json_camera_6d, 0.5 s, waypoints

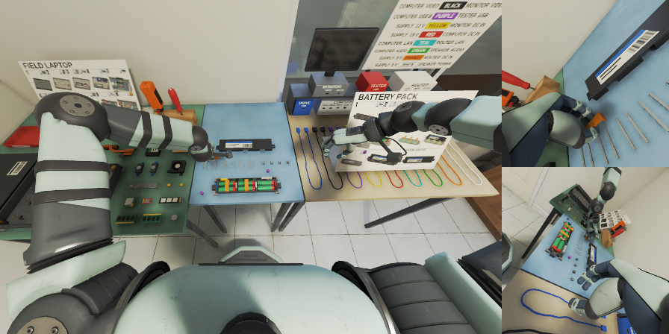R 269 -41 546, -1 53 85, -94 -30 17, 24, tips 13 21 104, 20 57 105, 5 57 105, -8 34 56. L -164 -41 722, 0 52 85, 23 83 -51, 10, tips 13 -28 104, 20 -50 105, 5 -51 105, -8 -34 53. Base. Head 0 58. Camera 608, 0 -53 -85
{"right": {"position": [0.269, -0.041, 0.546], "rotation": [-0.344, 0.793, -0.503, -0.939, -0.298, 0.173], "gripper": 0.024, "thumb": [0.013, 0.021, 0.104], "index": [0.020, 0.057, 0.105], "middle": [0.005, 0.057, 0.105], "ring": [-0.008, 0.034, 0.056]}, "left": {"position": [-0.164, -0.041, 0.722], "rotation": [0.974, -0.194, 0.117, 0.226, 0.829, -0.511], "gripper": 0.010, "thumb": [0.013, -0.028, 0.104], "index": [0.020, -0.050, 0.105], "middle": [0.005, -0.051, 0.105], "ring": [-0.008, -0.034, 0.053]}, "base": [0.000, 0.000, 0.000], "head": [-0.001, 1.014]}

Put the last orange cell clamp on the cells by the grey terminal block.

{"right": {"position": [0.269, -0.041, 0.545], "rotation": [-0.344, 0.793, -0.503, -0.939, -0.298, 0.172], "gripper": 0.024, "thumb": [0.013, 0.021, 0.104], "index": [0.020, 0.057, 0.105], "middle": [0.005, 0.058, 0.105], "ring": [-0.008, 0.034, 0.056]}, "left": {"position": [-0.144, -0.049, 0.685], "rotation": [0.998, -0.060, 0.036, 0.070, 0.849, -0.523], "gripper": 0.000, "thumb": [0.014, -0.036, 0.102], "index": [0.019, -0.045, 0.103], "middle": [0.005, -0.046, 0.103], "ring": [-0.008, -0.034, 0.049]}, "base": [0.000, 0.000, 0.000], "head": [-0.001, 1.014]}
